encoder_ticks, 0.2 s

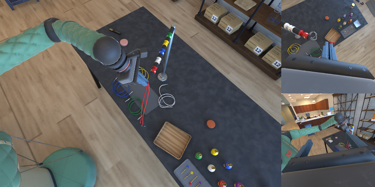R joints 10 60 38 138 -52 60 -18, 448 -342 726, 38 92 -7, 92 -38 10, 110. L joints 79 24 -62 107 -116 87 36, 798 -83 537, 46 -36 -81, -62 -79 0, 2. Torso joints 806. Camera 613 -362 1118, 23 38 -90, 86 -51 0
2164,2734,2479,3623,1459,2726,1839,110,2950,2321,1346,3260,727,3041,2462,2,806

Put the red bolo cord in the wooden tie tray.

2164,2734,2479,3623,1459,2726,1839,110,2957,2287,1335,3251,712,3048,2488,0,806
